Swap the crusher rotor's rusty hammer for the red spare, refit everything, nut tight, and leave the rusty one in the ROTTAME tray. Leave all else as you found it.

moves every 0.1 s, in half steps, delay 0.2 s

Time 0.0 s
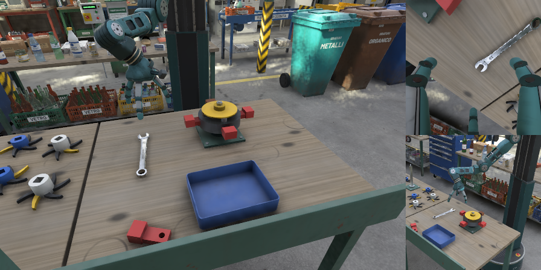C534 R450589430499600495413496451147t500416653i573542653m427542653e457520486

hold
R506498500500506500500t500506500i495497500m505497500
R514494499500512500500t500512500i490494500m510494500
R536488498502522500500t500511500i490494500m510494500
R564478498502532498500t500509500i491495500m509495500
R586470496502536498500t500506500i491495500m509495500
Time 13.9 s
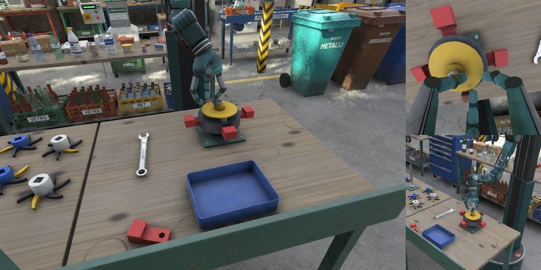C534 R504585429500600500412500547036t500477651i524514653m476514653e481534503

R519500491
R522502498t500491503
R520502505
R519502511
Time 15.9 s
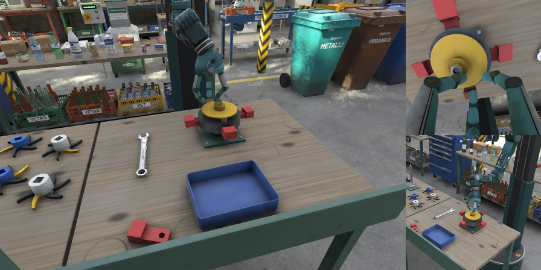C534 R506585433500600500412500547035t500477650i524514653m476514653e481536505

R501500484t500494502
R503500484t500493502
R509500485t500492503
R513502487t500492503
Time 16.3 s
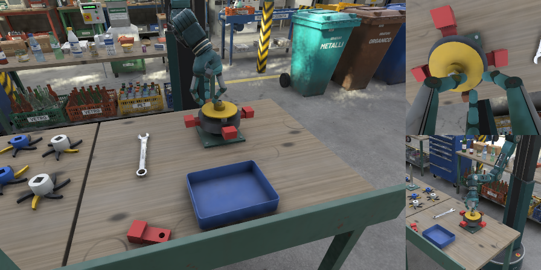C534 R504585429500600500412500547035t500477651i524514653m476514653e481534503

R518502493t500492502
R520502499
R518500505
R515500509
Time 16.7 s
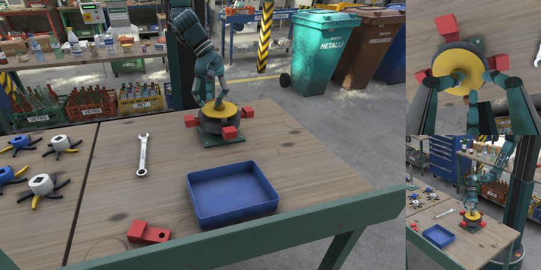C534 R506585426500600500412500548040t500470653i524514653m476514653e482533500

R511500511t500502500
R509500509t500503500
R516500499t500504499
R523500490t500505499
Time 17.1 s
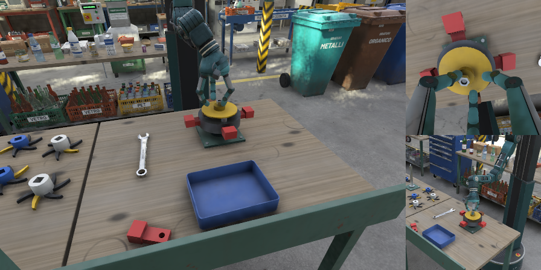C534 R510585428500600500412500547043t500466654i524514653m476514653e483533501

R519500489
R510500495
R504500498
hold
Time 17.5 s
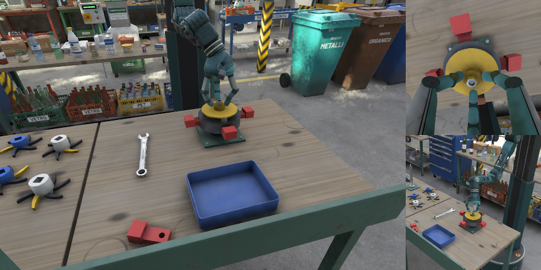C534 R513585426500600500412500547039t500471653i524514653m476514653e485532499

R500498500
hold
R500500500500496500500t500504500i497498500m503498500
R500500500500480500500t500506500i495497500m505497500
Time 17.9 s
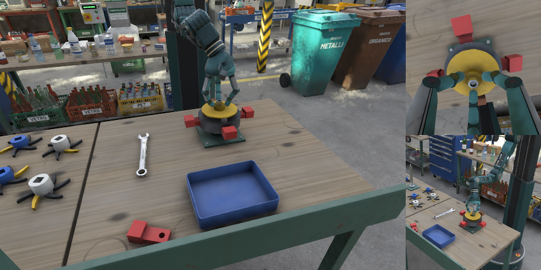C534 R514585426500600500412500547039t500472653i524514653m476514653e485532499

R500498500500464500500t500502499i498499499m502499499
R498498498500472500500t500507497i491495496m509495496
Rt500502500i499499500m501499500
R500500500t500505499i495497499m505497499
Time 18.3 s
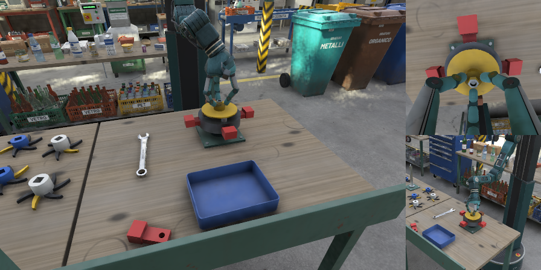C534 R514585426500600500406500534031t500476653i521512652m479512652e485531497

Rt500508497i490494496m510494496
Rt500501501i500500501m500500501
Ri504502502m496502502
Rt500501500i497498499m503498499
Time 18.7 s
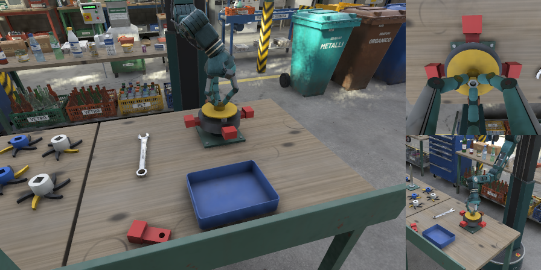C534 R514585426500600500405500530017t500482650i514508650m486508650e485531496

Rt500510495i486492493m514492493
Rt500515492i481489489m519489489
Rt500513494
R500500500
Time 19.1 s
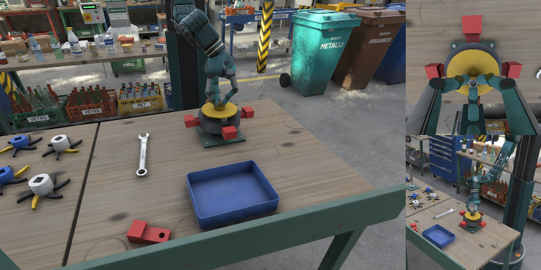C534 R514585426500600500405500530015t500483651i513508650m486508651e485531496

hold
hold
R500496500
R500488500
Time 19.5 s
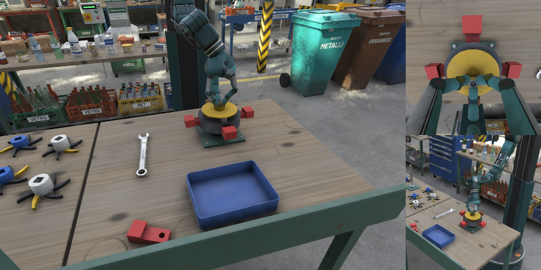C534 R514585426500600500405500530013t500484651i512507650m487508650e485531496

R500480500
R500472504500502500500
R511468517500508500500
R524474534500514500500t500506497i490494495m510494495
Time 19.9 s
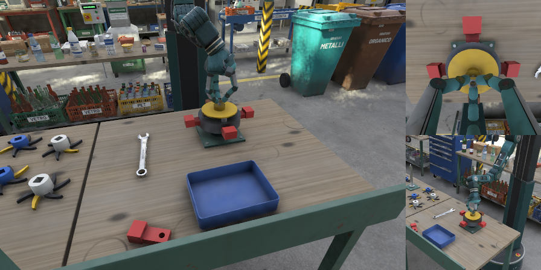C534 R514582426500600500405500530013t500484651i512507650m487508650e485531496

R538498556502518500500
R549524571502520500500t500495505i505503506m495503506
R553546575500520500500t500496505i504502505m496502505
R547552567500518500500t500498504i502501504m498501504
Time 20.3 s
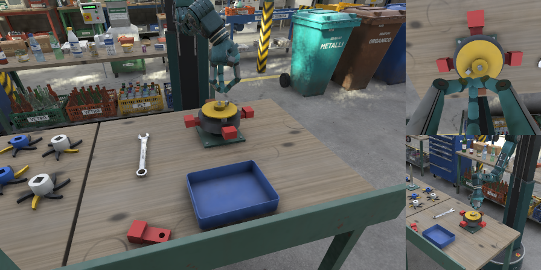C534 R519578433500600500408500539000t500491648i506503647m494503647e486534503

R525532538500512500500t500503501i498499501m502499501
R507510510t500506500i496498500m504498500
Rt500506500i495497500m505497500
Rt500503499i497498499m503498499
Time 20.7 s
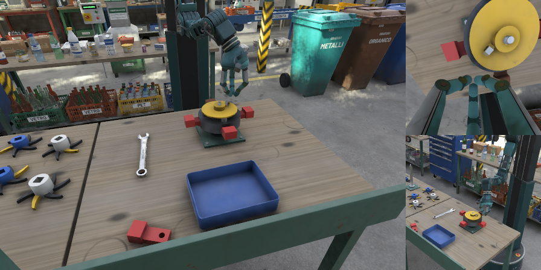C534 R528587446500600500414500550004t500489653i509505653m491505653e487539515

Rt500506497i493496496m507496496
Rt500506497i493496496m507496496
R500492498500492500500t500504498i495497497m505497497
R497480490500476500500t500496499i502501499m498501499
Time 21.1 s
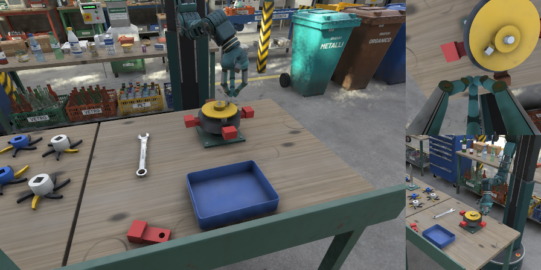C534 R528587446500600500414500551000t500492653i507504653m493504653e487539515

R490468475500458500500t500487500i511506500m489506500
R485462457500438500500t500484500i514508500m486508500
R482464445500426500500i512507500
R480476441500422500500
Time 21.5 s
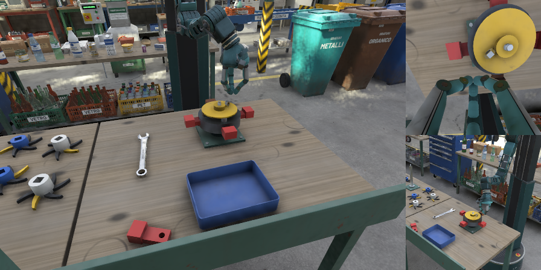C534 R527583444500600500406500535006t500487652i509505652m491505652e488537511

R482496449500428500500
R488516465500444500500
R495522482500464500500
R498512494500484500500
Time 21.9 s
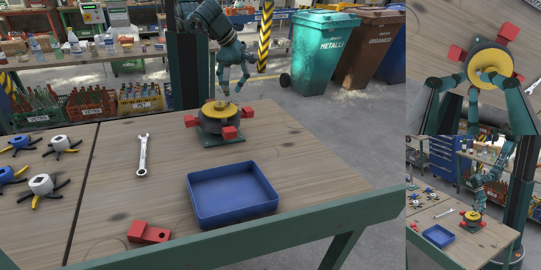C534 R523578432500600500402500480031t500475653i521512652m479512653e489527492

R500504498500496500500
hold
R500500500
R500502500
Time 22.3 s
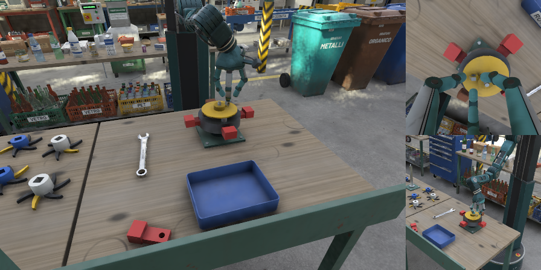C534 R522581430500600500407500464032t500475653i521512652m479512653e490523487

R500510500
R500520500
R502528498
R506524496
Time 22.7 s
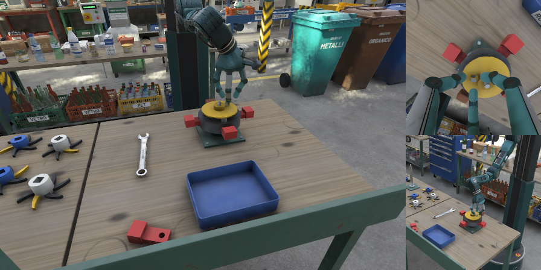C534 R522583430500600500407500465032t500475653i521512652m479512653e490523487

R509512491
R511500489
R513496489
R511496491
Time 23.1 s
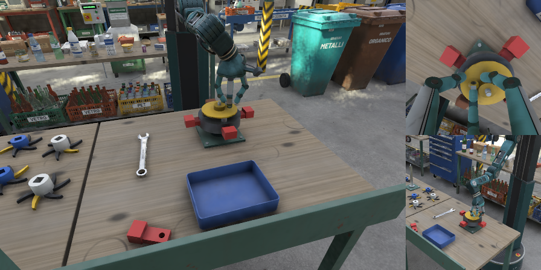C534 R524587428500600500406500465032t500475653i521512652m479512653e491522486

R508496493
R506498498
hold
hold
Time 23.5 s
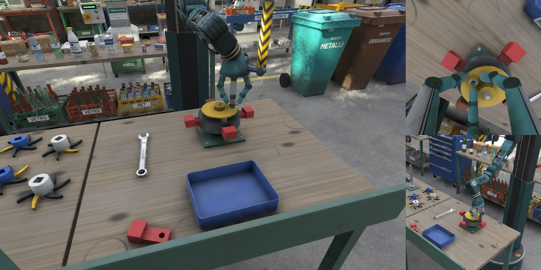C534 R526586427500600500406500465032t500475653i521512652m479512653e492519483

hold
R496502502
R492504505
R490510507500498500500
R490514507
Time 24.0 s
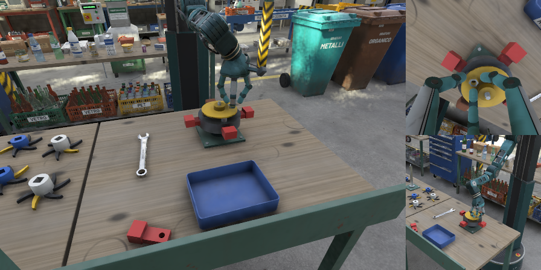C534 R526586427500600500406500465032t500475653i521512652m479512653e492520483

R494514502
R498510500
hold
R500502500
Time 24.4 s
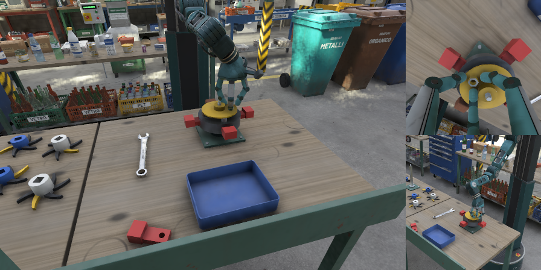C534 R524589428500600500407500464032t500475653i521512652m479512653e491521484

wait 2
Rt500506500i496498500m504497500
hold
Rt500506500i496498500m504497500
Ri496498500m504497500
Rt500501499i496498500m504498500
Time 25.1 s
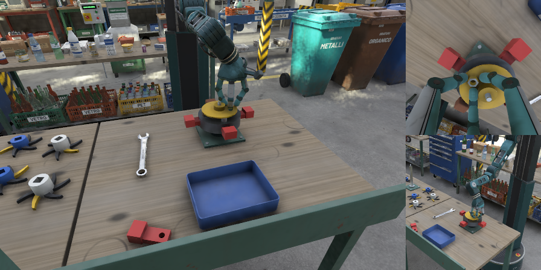C534 R524589428500600500407500464025t500480653i519511652m482511652e491520484

Rt500500499i496498500m504498500
Ri496498500m504498500
Rt500501499i499499499m501499499
Rt500508497i491495495m509495495
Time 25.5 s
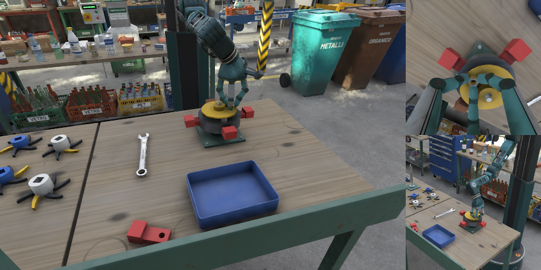C534 R524589428500600500407500464017t500481652i515508653m486508653e491520484

Rt500515493i482490489m518490489
Rt500519491i477487485m523487485
hold
Rt500517491
hold
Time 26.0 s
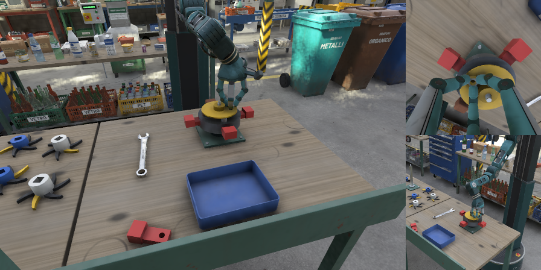C534 R524589428500600500407500464013t500484651i513507651m488507651e491520484

hold
R500494500
R500488500
R500482500
R500478500
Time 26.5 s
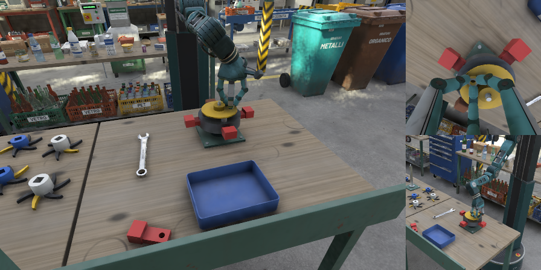C534 R524589428500600500407500464013t500484651i513507651m488507651e491521484

R500480500
R500486500
R500492500
hold
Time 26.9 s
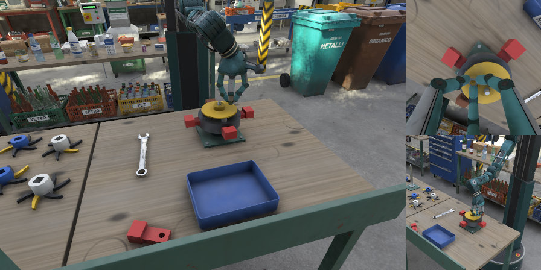C534 R524585428500600500407500464013t500484651i513507651m488507651e491521485

hold
hold
R503488510
R510478525
R520492551
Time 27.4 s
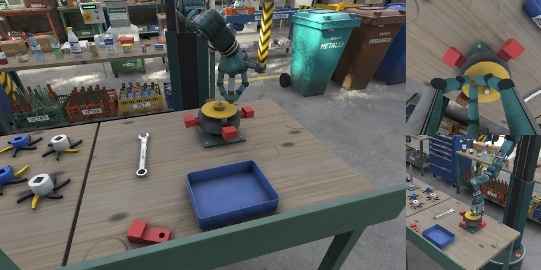C534 R524584428500600500407500464013t500484651i513507651m488507651e491521485

R527514572
R529534578
R529548572
R524562562
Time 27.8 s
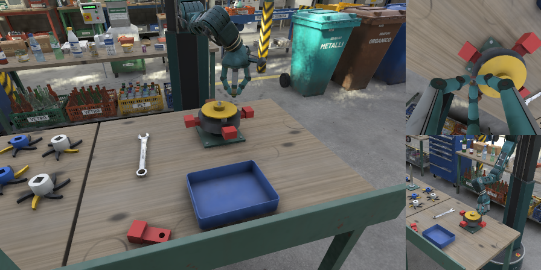C534 R529584440500600500407500464012t500484651i513507651m488507651e491528494

R520572553500500500500
R515578541
R512578529
R507566518i478489486m522489486
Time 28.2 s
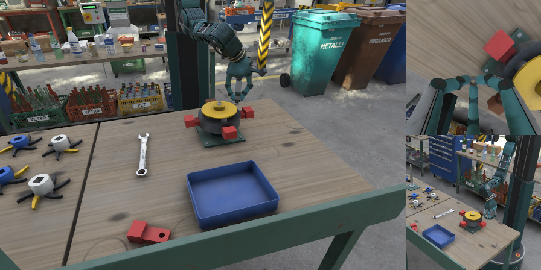C534 R534598453500600500407500464012t500484651i513507651m488507651e491535506

R503552508i478489486m522489486
R500540502i478489486m522489486
R500532500i478489486m522489486
R500522500i478489486m522489486
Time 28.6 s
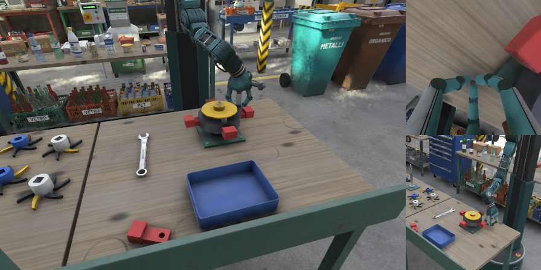C534 R535611456500600500407500464013t500484651i513507651m488507651e492535508

R500512500i478489486m522489486
Ri478489486m522489486
Ri478489486m522489486
Ri478489486m522489486
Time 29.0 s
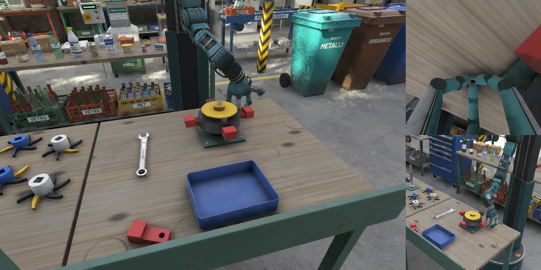C534 R535616456500600500407500464013t500484651i513507651m488507651e493534506

Ri478489486m522489486
Rt500513493i483492490m517492490
Rt500505498i494497497m506497497
Rt500499500i501500500m499500500
Rt500499500
Rt500498500i501501500m499501500
Rt500498500i502501500m498501500
Rt500494500i505503500m494504500
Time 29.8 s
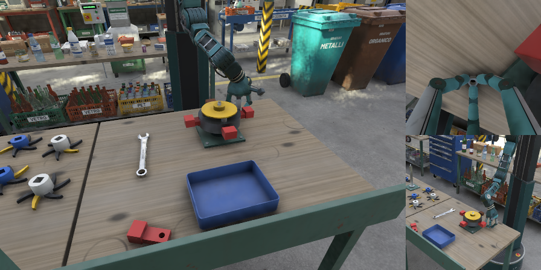C534 R535615456500600500407500464016t500482652i514508652m486508652e493534506

Rt500490500i510506500m490506500
Rm491505500
hold
hold
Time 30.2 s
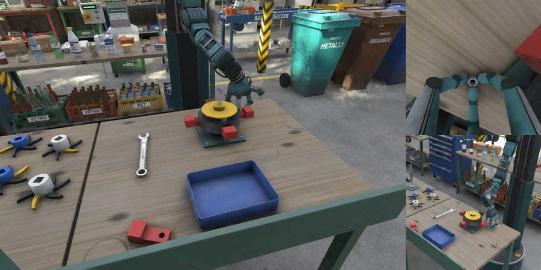C534 R535615456500600500407500464029t500476652i519511652m481511652e493534506

hold
hold
hold
R500492500t500496500i504502500m496502500
R500480500
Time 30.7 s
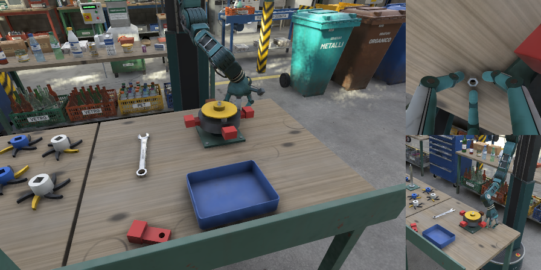C534 R535615456500600500407500464041t500471652i525514652m475514652e493534506

R500458500
R498438498
R498414496
R495398490
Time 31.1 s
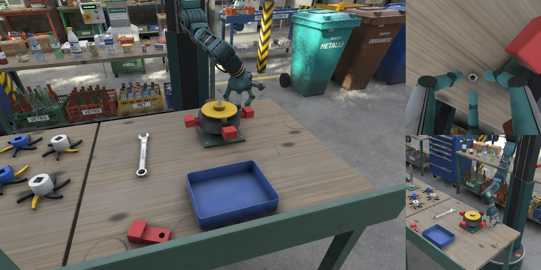C534 R535609456500600500407500464048t500467652i529517652m472516652e492535508

R493390480500502500500
R488392469502504500500
R479400453502504500500
R466414436500506500500
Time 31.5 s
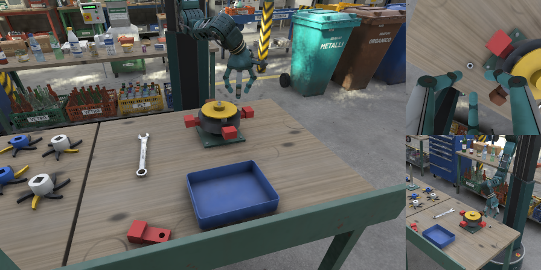C534 R534587453501600499406500465049t500467652i529517652m472516652e491536508

R453442423500506500500
R440474416502508502500
R436514420500508502500
R439546432500506502500
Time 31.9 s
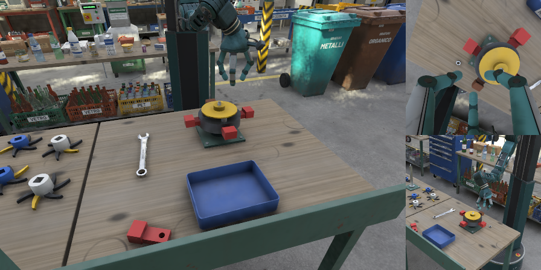C534 R525571439501600500405501469049t500467652i529517652m472516652e491530497

R457562457500504500500
R479560481498502500500
R494554494
R500542500
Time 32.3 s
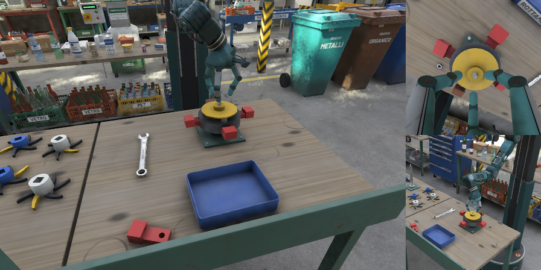C534 R514581426500600501404501473049t500467652i529517652m472516652e486523486

R502526500
R502516500
hold
R500502500
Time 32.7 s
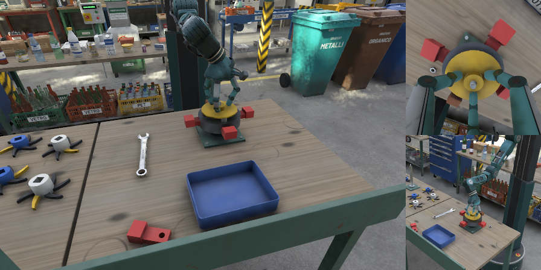C534 R514589426500600500404500473049t500467652i529517652m472516652e486523486

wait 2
Rt500502500i498499500m502499500
Rt500504500i496498500m504498500
hold
Rt500504500i496498500m504498500
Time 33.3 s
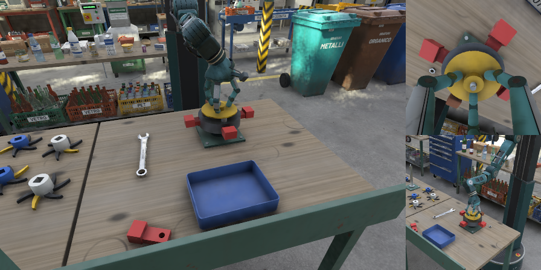C534 R514589426500600500404500473047t500468652i528516652m472516652e486523486

Rt500504500i496498500m504498500
hold
Rt500504500i496498500m499500500
Rt500499500i496498500
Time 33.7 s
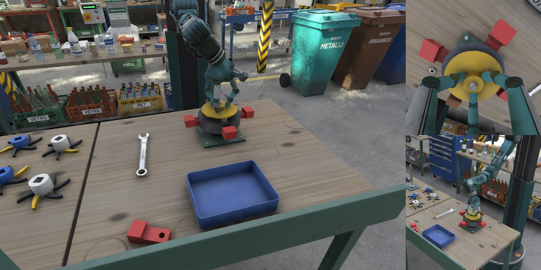C534 R514589426500600500404500473037t500473652i523513652m476514652e486523486

Rt500501500i499500500m502499500
Rt500511496i487492494m515491494
Rt500520491i477487486m525485486
Rt500520491i476486486m525486486
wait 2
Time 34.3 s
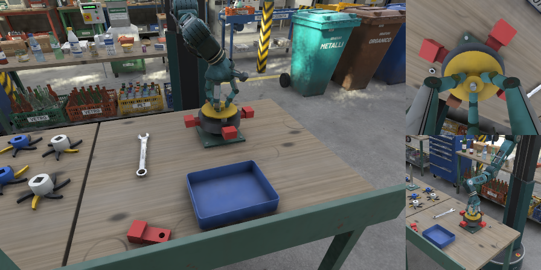C534 R514589426500600500404500473032t500476652i521512652m478513652e486523486

hold
R500490500
R500478500
R500462500t500520491i475485485m526486485
R496448502500502500500t500522489i472484482m529484482
R484432505500508500500t500525487i469482479m532482479
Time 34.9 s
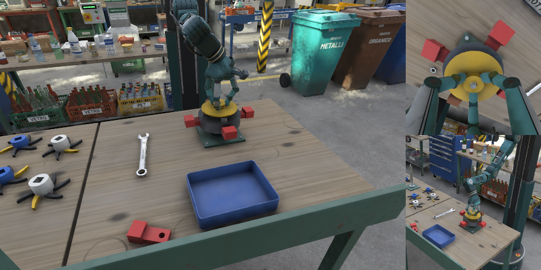C534 R514587426500600500404500473032t500476652i520512652m478513652e486523486

R469428510500516500500t500526486i468481478m533481478
R437446522500524500500
R410474532500530500500
R400502537500532500500
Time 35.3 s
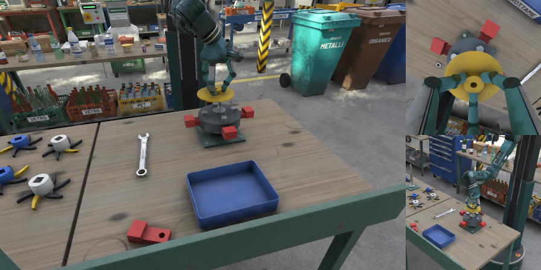C534 R509573427500600499402500481031t500476651i520512651m479512652e484525488

R402526535500530500500
R410550532500526500500
R420564530500524502500
R434578525502522502500
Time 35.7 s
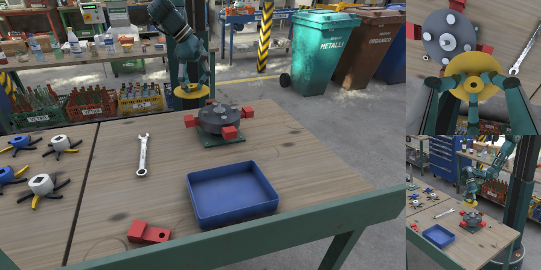C534 R488576435501600500400501504031t500476651i520512651m479512652e475533499

R447588520500520502500
R461594515500516500500
R473590510500512500500
R486572505
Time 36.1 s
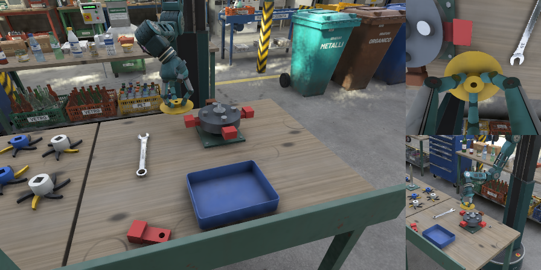C534 R475595440500600500402500520031t500476651i520512651m479512652e470537508

R496552502498504502500m533482478
R498538500m533482478
R500530500m533482478
R500520500m533482478
